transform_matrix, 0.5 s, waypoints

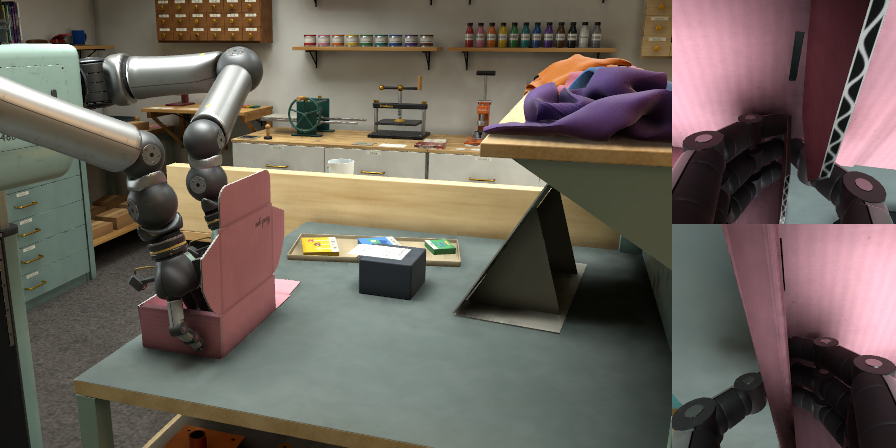R 605 -133 880, 31 3 -95, -11 99 0, 4, tips 0 -11 141, 23 11 143, 0 11 144, -23 11 145. L 573 83 875, 39 3 -92, -14 99 -3, 0, tips 0 10 145, 23 -5 142, 0 -6 146, -23 -7 146. Base. Camera 1223 -973 1352, -40 88 -26, 91 41 0
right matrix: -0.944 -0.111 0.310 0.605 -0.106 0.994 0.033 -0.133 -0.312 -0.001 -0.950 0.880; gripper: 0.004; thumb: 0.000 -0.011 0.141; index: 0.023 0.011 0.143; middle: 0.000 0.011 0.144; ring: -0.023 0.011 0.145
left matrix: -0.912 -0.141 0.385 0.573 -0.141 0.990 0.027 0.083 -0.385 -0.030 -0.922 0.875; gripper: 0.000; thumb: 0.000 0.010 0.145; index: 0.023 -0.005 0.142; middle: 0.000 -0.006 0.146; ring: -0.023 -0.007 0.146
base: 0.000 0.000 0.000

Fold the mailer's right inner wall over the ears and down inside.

right matrix: -0.945 -0.110 0.308 0.605 -0.101 0.994 0.044 -0.132 -0.311 0.010 -0.950 0.883; gripper: 0.000; thumb: 0.000 0.007 0.133; index: 0.023 0.004 0.141; middle: 0.000 0.001 0.142; ring: -0.023 -0.003 0.140
left matrix: -0.913 -0.131 0.387 0.572 -0.126 0.991 0.038 0.085 -0.389 -0.014 -0.921 0.863; thumb: 0.000 -0.004 0.139; index: 0.023 -0.001 0.144; middle: 0.000 -0.001 0.144; ring: -0.023 0.000 0.143
base: 0.000 0.000 0.001
